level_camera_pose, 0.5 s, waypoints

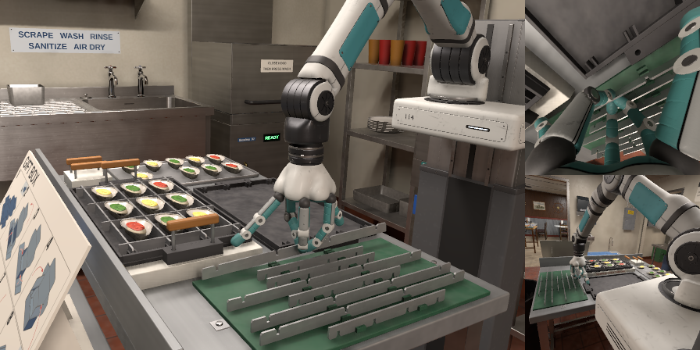R 83 346 815, 2 100 -3, 52 -3 -86, 0, tips 0 -6 145, 111 -36 129, 5 7 144, -6 7 144, -114 -37 128. Base. Camera 377, 1 26 96, 100 -3 0
R521587454502600497552497414000t500500500i500500500m500500500r500500500l500500500 B500500500

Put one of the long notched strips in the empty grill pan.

R520565455502600497550497414007t500525479m490487489r511487489l497499496
